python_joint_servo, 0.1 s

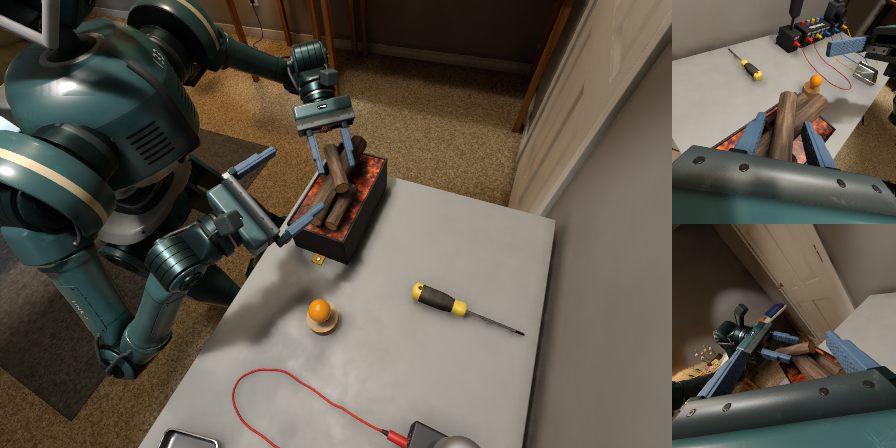R joints 8 26 -1 141 -107 58 7, 394 -91 235, 53 85 -7, 75 -51 -42, 110. L joints 41 32 -36 126 -117 73 1, 432 20 166, 36 -74 -57, -90 -44 0, 50. Torso joints 305. Base. Camera 587 -409 628, -22 52 -82, 97 23 -11
right.servo_j([0.138, 0.460, -0.010, 2.457, -1.867, 1.021, 0.122])
right.gripper.move(0.110)
left.servo_j([0.712, 0.563, -0.624, 2.198, -2.034, 1.273, 0.016])
left.gripper.move(0.050)
torso.move(0.305)
base.move(0.000, 0.000, 0.000)

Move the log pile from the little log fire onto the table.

left.gripper.move(0.010)
